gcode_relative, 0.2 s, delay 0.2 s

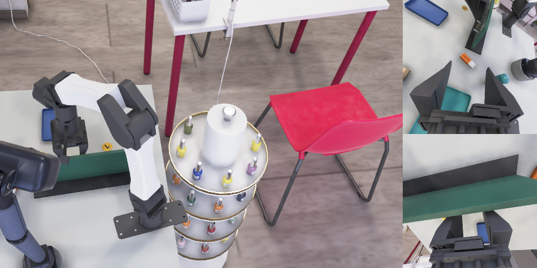R 262 -132 863, -11 1 -99, 11 99 0, 42. L 276 101 901, -5 -83 -56, -98 -6 18, 75. Camera -519 -63 2046, 52 -30 -80, -35 -93 13

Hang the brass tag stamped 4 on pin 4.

T1 G91 G1 X-0.7 Y0.0 Z0.3 A0.0 B0.0 C0.0 S41.6
